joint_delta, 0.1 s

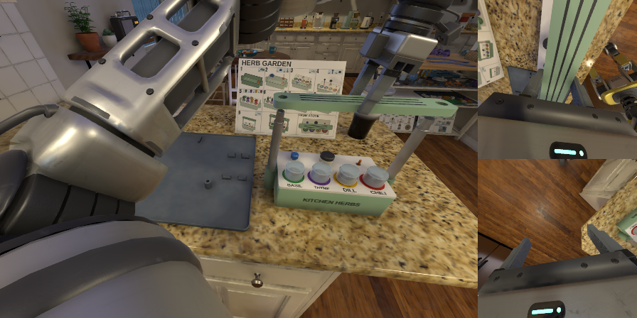R joints 152 56 -126 97 -57 105 -146, 380 -319 340, 0 0 -100, 0 100 0, 110. L joints 120 12 -116 49 121 -105 162, 537 156 283, -11 14 -98, -77 -64 0, 52. Torso joints 471. Base. Head 46 40. Camera 99 61 439, 53 55 -64, 72 -69 0

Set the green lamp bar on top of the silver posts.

R500500500500500500501500 L500507502510502502504488
